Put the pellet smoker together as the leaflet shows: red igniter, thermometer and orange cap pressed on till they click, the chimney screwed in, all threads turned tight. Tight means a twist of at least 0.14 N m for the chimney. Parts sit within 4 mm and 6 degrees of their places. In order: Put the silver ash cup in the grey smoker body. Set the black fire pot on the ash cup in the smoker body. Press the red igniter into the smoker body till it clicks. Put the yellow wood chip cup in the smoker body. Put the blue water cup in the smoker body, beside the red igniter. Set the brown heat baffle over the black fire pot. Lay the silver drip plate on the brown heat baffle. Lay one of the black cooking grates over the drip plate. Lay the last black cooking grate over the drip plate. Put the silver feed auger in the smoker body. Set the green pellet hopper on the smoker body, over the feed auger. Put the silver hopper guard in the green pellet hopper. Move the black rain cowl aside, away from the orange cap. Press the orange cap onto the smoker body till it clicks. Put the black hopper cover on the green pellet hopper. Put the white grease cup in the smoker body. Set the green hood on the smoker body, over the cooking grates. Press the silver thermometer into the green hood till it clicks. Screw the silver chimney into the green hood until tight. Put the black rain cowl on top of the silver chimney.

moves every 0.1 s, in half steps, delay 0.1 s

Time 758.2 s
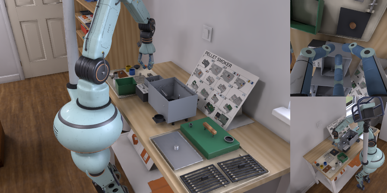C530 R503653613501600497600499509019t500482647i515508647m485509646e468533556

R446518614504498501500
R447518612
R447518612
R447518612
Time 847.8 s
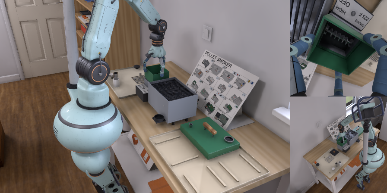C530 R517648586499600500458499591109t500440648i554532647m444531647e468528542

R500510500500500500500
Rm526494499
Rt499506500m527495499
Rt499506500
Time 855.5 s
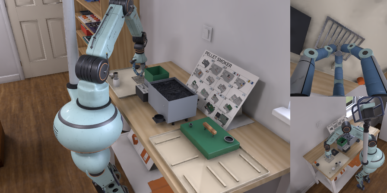C530 R492682649500600500459500591012t500486647i512507647m488507647e471559589

Rt500514492i480489487m518489487
R500494500i481489488m518490488
R500484500
R500466500
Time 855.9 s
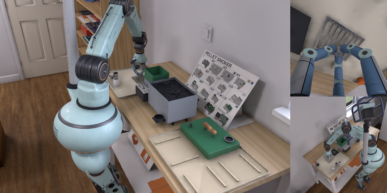C530 R492682649500600500459500591010t500487646i511506646m489506646e471559589

R500444500
R500420498t500515492i480489487m519489487
R500400498t500517491i477487485m521488485
R504392487t500519489i475486483m524487483
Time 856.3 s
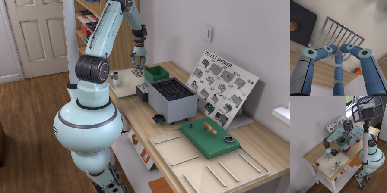C530 R492668649500600500459500591010t500487646i511506646m489506646e469553585

R511396468i474486482m525486482
R521406444
R532424422
R538442409
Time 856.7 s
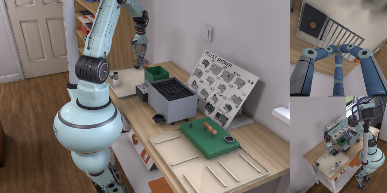C530 R495647641501600501459500591009t500487646i511506646m489506646e467541572

R540454400
R540464396498498502500
R539466394
R541468394
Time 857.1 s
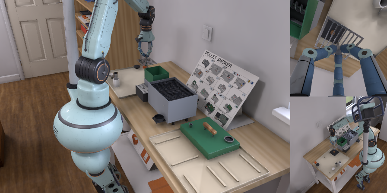C530 R504637619499600501458499591009t500487646i511506646m489506646e465532555

R542470396
R540474398
R539480402498500498500
R531496420
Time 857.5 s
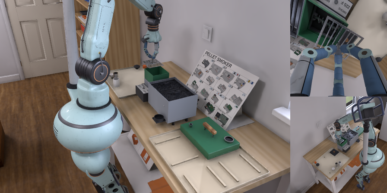C530 R513630594499600501458499591009t500487646i511506646m489506646e461526538

R522516448
R512522474
R505512491
hold
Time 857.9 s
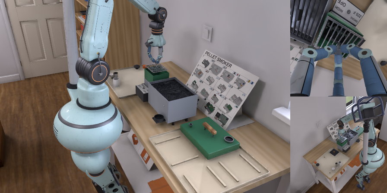C530 R516633586499600500458499591009t500487646i511506646m489506646e461526536

Rt500519489i475486482m526488482
hold
R502504502499500496500
R506512501502500489500
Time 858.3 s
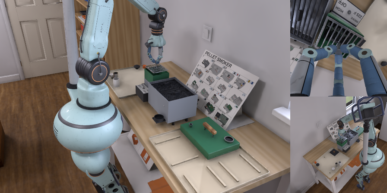C530 R517634586501600500458500591009t500487646i511506646m489506646e461526536

R504514501502500488500
R500512502
R496508503
R492504503
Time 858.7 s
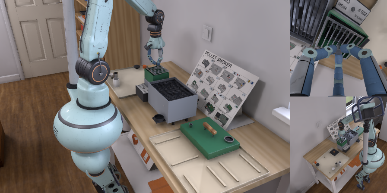C530 R517636587506600501458502591009t500487646i511506646m489506646e460526536

R494502503502500502500
R500504500503500508500
R506508497504500512500
R510510498504500510500
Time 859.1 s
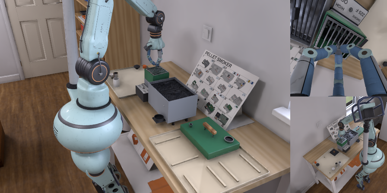C530 R516637587503600502458499591009t500487646i511506646m489506646e461526536

R508508499501500506500
hold
hold
Ri473486480
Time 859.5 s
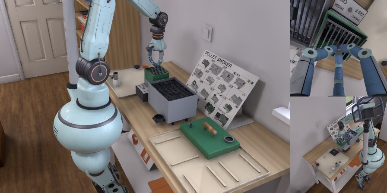C530 R517638587499600504458496591009t500488645i512506647m490506646e463526537

hold
R502498498
R502490498
R500484500
R500480500
R500484500
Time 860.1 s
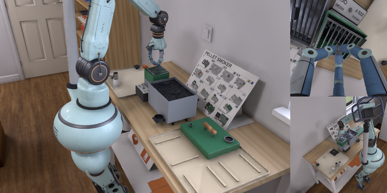C530 R518636587499600503458496591009t500487645i512506647m490507646e463526537

hold
hold
hold
R496502499496500501500
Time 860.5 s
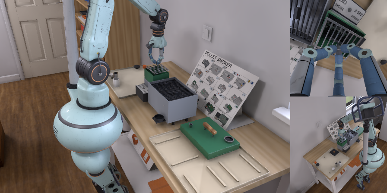C530 R518634587499600503458497591009t500487645i512506647m490507646e462526536

R493504497492502501500
R494508499492502501500
R496510501
R494506503
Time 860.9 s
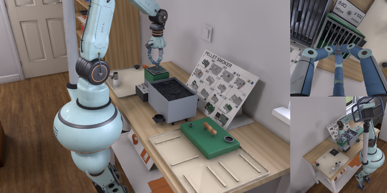C530 R516636586498600499459500591009t500487645i512506647m490507646e463526538

R490502504
R496502501503500504500
R504506499504500510500
R510508496504500510500
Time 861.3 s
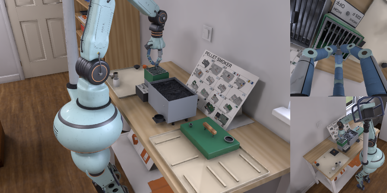C530 R516637587496600500459499591009t500487645i512506647m490507646e463526538

R508508497501500508500
R504504499
R502502500
hold
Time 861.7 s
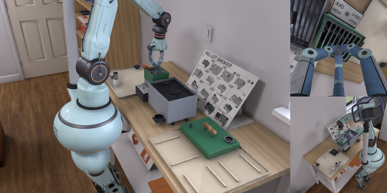C530 R517638586492600501459496591009t500487645i512506647m490507646e466527539

hold
R500518500
R500538500
R500548500
R500544500
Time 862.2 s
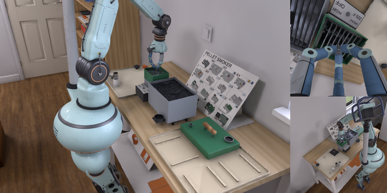C530 R517642586492600501459496591009t500487645i512506647m490507646e468528541

R500534500
R500524500
hold
hold
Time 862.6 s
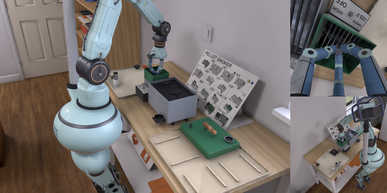C530 R517650586492600501459496591009t500487645i512506647m490507646e472530544

R500500500t501518489i472486479m525488483
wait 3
Rt500509495i485492491m513493492
Rt500499500i499500500m501500500
Rt500498500i502501500m498501500
Rt500496500i503502500m497502500
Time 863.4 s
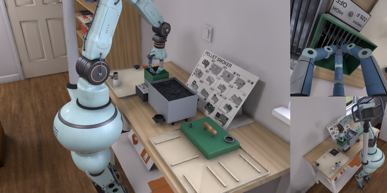C530 R517651586492600501459496591011t500487645i512507647m489507646e472530544

Rt500492500i508505499m492504500
Rt500490500i509505499m491505500
Rt500494501i506504500m494503500
Ri502501500
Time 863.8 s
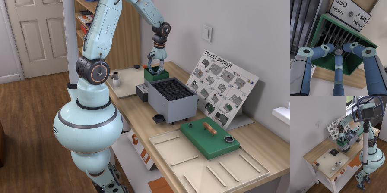C530 R517651586492600501459496591026t500479646i518510646m482510646e472530544

hold
hold
hold
R500480500
R500460500
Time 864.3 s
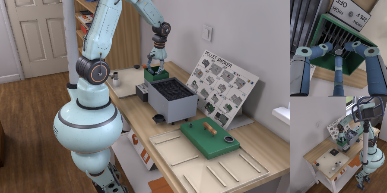C530 R517650586492600501459496591031t500477646i521512646m480512646e472530544

R498448498
R498448498
R500466500
hold
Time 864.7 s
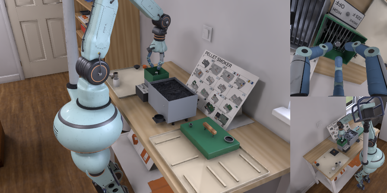C530 R517639586492600501459496591031t500477646i521512646m480512646e467528540

hold
hold
hold
B498504500
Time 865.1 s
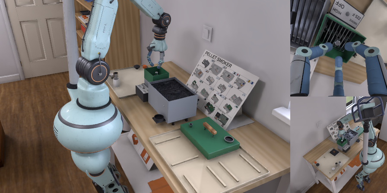C530 R517639586492600501459496591031t500477646i521512646m480512646e466528539

B495510500
B492518500
R496498503500500500500 B489525500
B486530500
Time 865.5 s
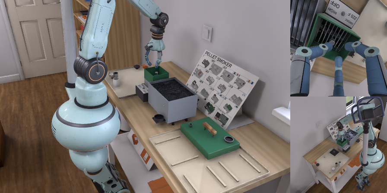C530 R512639590491600501459496591031t500477646i521512646m480512646e463528542

R498500502 B485531500
B485532500
B486531500
B488528500
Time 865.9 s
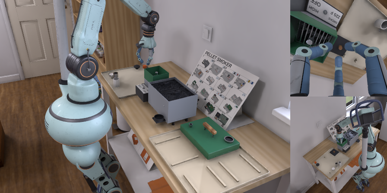C530 R501639600491600501459496591031t500477646i521512646m480512646e452528552

B490522500
B493515500
B496508500
hold
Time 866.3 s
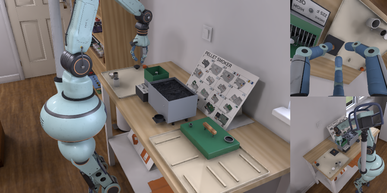C530 R493639606492600501459496591031t500477646i521512646m480512646e443528559

hold
hold
hold
hold
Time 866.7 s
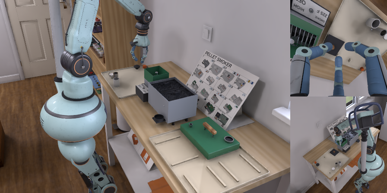C530 R494639606491600501459496591031t500477646i521512646m480512646e443528559

R500508522t500498500i502501500m498501500
R503516546500502498500
R506524572499504494500t500498500
R505530590499506492500
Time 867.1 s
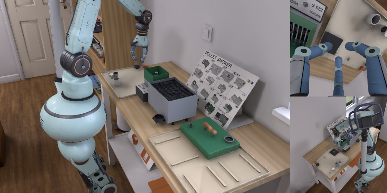C530 R494641613493600501460497592034t500475646i522512646m478512646e445529562

R503534603499508492500
R503536607499508492500
R505536607498508490500
R505536607498508490500
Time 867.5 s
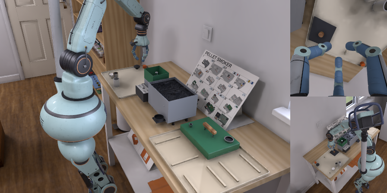C530 R495650638500600498466502594035t500474647i522513646m478513646e452538581

R504536609500508488500
R504538609500510488500
R504536609500510488500
R506536609500510488500
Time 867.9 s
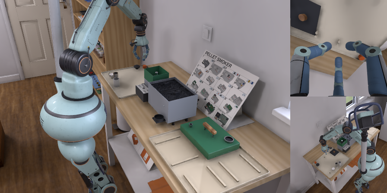C530 R496658661508600496472506596035t500474647i522513646m478513646e455551598

R506536609500508490500
R506538609500508490500
R505536607500506490500
R506534600501506492500
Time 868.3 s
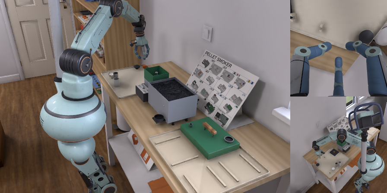C530 R497665682514599494478509597035t500474647i522513646m478513646e455565611

R506530584501504494500
R504522564501504494500
R502512536
hold
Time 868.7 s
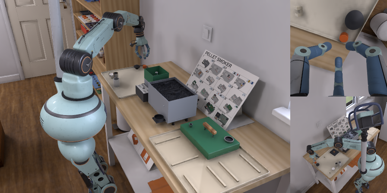C530 R498671699518598493482510598035t500474647i522513646m478513646e454591624

hold
hold
R493500497500496502500t500488500i510506500m489506500
R487498494501494504500t500487500i511507500m488507500
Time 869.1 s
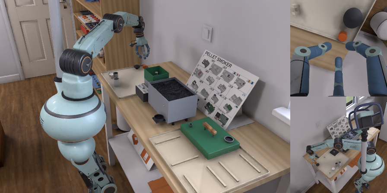C530 R498671699518598494481510598035t500474647i523513646m478513646e454590624

R481496493503490508500
R476498492502486510500m495503500
R472496490502482514500
R470498491503480516500
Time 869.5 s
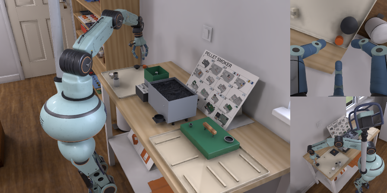C530 R493670697513599496472507596061t500462647i533519646m467519646e454585622

R472496490504480513500
R474498490504482512500
R474498490504486512500
R481498493501490508500
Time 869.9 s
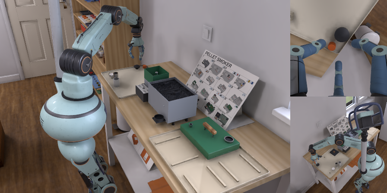C530 R487670695503600500459501591061t500462647i533519646m467519646e454578619

R489498496501494504500
R496500499
hold
hold
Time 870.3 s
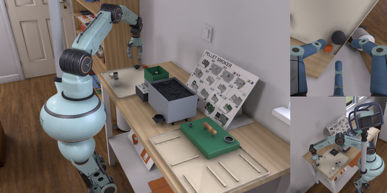C530 R485670694500600501456499590061t500462647i533519646m467519646e453576618

R500524500498500500500
R500550502
R500564502
R500564500500502500500
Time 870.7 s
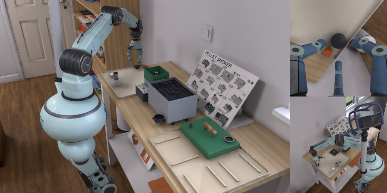C530 R485677694500600500455500590061t500462647i533519646m467519646e454579620

R500554500
R500538500
R500520500
hold
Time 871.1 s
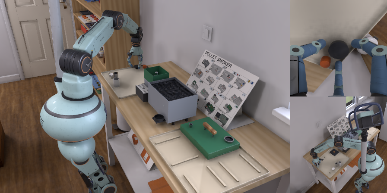C530 R485687694500600500456500590061t500462647i533519646m467519646e455585622

hold
Rt500505500i496498500m504498500
hold
Rt500505500i496498500
Rt500505500i496497500m504498500
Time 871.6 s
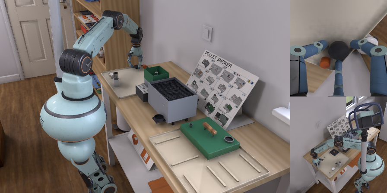C530 R485687694500600500456500590053t500466647i530518646m470517646e455585622

Rt500505500i496497500m504498500
Rt500505500
Rt500505500i496498500m504498500
Rt500505500i496498500m504498500
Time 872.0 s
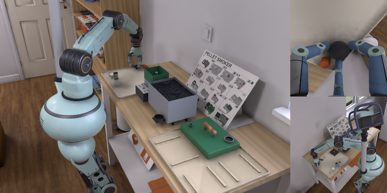C530 R485687694500600500456500590044t500471647i526515646m473516646e455585622

Rt500499500i500501500m501499500
Rt500505498i494496498m505496498
Rt500510496i488493495m512493495
Rt500514495i483490493m516491493
R500498500
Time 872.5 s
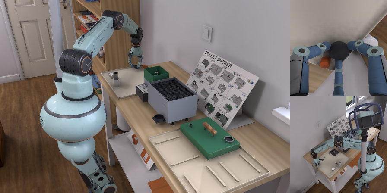C530 R485687694500600500456500590041t500473646i525515646m475515646e455585622

R500484500
R495472497
R477472483
R459482470
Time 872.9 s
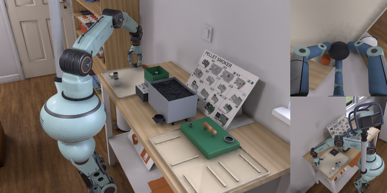C530 R484683694500600500456500590040t500473646i524514646m475515646e455583621

R468496477
R489510492
R500518500
R502518502
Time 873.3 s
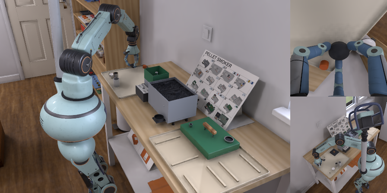C530 R478684690500600500456500590040t500473646i524514646m475515646e452577619

R500518500
R500518500
hold
R500502500
